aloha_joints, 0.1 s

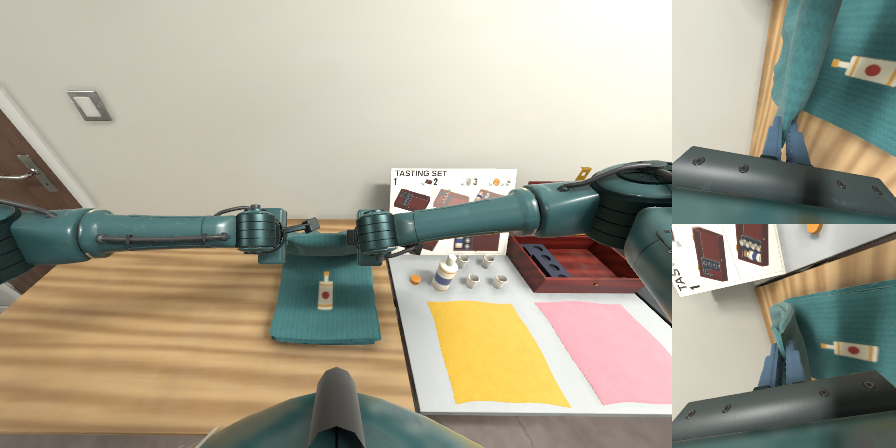R joints 92 25 -109 107 -139 72 7, 539 -68 233, 68 -1 -74, -74 0 -68, 7. L joints 85 38 -102 111 36 -71 -2, 543 131 234, 68 1 -73, -73 0 -68, 7. Torso joints 505. Base. Head 0 40. Camera 114 0 643, 77 0 -64, 0 -100 0
[1.478, 0.668, -1.773, 1.945, 0.630, -1.240, -0.043, 0.07, 1.598, 0.438, -1.909, 1.864, -2.430, 1.260, 0.128, 0.06, 0.505, 0.000, 0.000, 0.000, 0.002, 0.699]

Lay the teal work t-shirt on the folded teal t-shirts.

[1.462, 0.673, -1.780, 1.964, 0.605, -1.248, -0.022, 0.05, 1.579, 0.440, -1.921, 1.889, -2.469, 1.275, 0.161, 0.04, 0.505, 0.000, 0.000, 0.000, 0.002, 0.699]
